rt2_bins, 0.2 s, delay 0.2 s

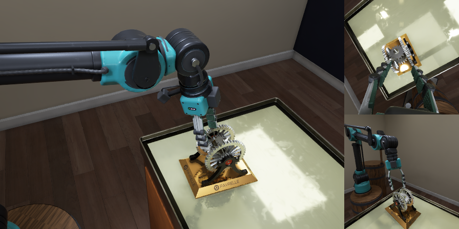R 642 363 174, 21 18 -96, 2 -98 -18, 60. Camera 754 -167 701, -28 70 -66, 93 37 0

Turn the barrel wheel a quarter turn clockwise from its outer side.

0 129 129 124 133 130 131 124
